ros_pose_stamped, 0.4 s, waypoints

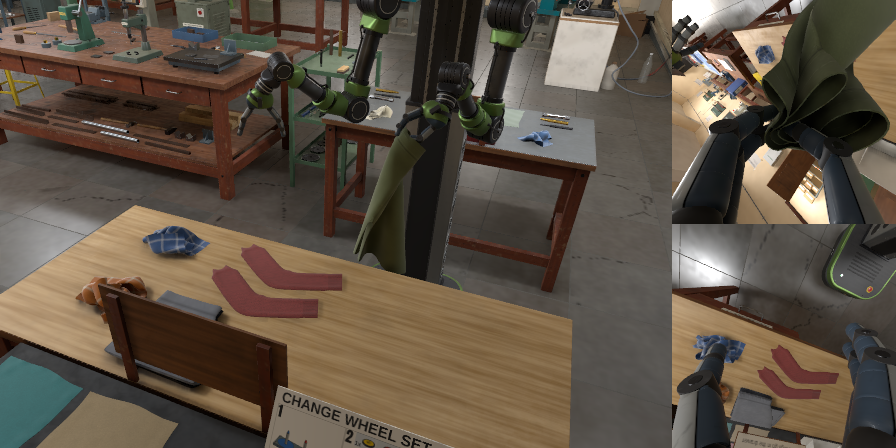R 426 -506 1143, 0 0 -100, -46 89 0, 126, tips 0 -75 146, 12 74 146, -12 74 147. L 481 2 1239, 44 -70 -56, 43 71 -55, 0, tips 0 3 144, 12 -11 147, -12 -10 148. Base. Camera 1917 335 1832, -80 -30 -53, -37 93 3
right_pose: {position: {x: 0.4259, y: -0.5060, z: 1.1425}, orientation: {x: -0.239, y: 0.971, z: 0.000, w: 0.000}}
right_gripper: {position: 0.1261}
right_thumb: {thumb_x: 0.0000, thumb_y: -0.0748, thumb_z: 0.1456}
right_index: {index_x: 0.0115, index_y: 0.0741, index_z: 0.1464}
right_middle: {middle_x: -0.0115, middle_y: 0.0740, middle_z: 0.1466}
left_pose: {position: {x: 0.4811, y: 0.0021, z: 1.2386}, orientation: {x: 0.123, y: 0.873, z: -0.360, w: 0.304}}
left_gripper: {position: 0.0000}
left_thumb: {thumb_x: 0.0000, thumb_y: 0.0031, thumb_z: 0.1436}
left_index: {index_x: 0.0115, index_y: -0.0114, index_z: 0.1468}
left_middle: {middle_x: -0.0115, middle_y: -0.0102, middle_z: 0.1477}
base: {forward: 0.0000, left: 0.0000, turn_left: 0.000}

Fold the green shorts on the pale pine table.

right_pose: {position: {x: 0.4259, y: -0.5063, z: 1.1425}, orientation: {x: -0.239, y: 0.971, z: 0.000, w: 0.000}}
right_thumb: {thumb_x: 0.0000, thumb_y: -0.0750, thumb_z: 0.1461}
right_index: {index_x: 0.0115, index_y: 0.0740, index_z: 0.1465}
right_middle: {middle_x: -0.0115, middle_y: 0.0743, middle_z: 0.1465}
left_pose: {position: {x: 0.4768, y: 0.0181, z: 1.2132}, orientation: {x: -0.013, y: 0.853, z: -0.410, w: 0.323}}
left_thumb: {thumb_x: 0.0000, thumb_y: -0.0218, thumb_z: 0.1267}
left_index: {index_x: 0.0115, index_y: 0.0126, index_z: 0.1345}
left_middle: {middle_x: -0.0115, middle_y: 0.0162, middle_z: 0.1336}
base: {forward: 0.0000, left: 0.0002, turn_left: 0.000}
